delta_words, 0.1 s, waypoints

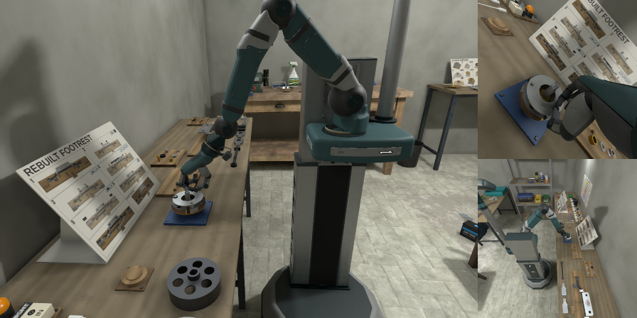R -160 445 795, 0 100 0, -99 0 -14, 2, tips 18 33 106, 18 58 107, 6 44 66. Base. Camera 508, -2 39 92, 100 4 0

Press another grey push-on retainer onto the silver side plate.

R down 4 tipaway 0 close 2t501501499i500497499m500500500 B501500500
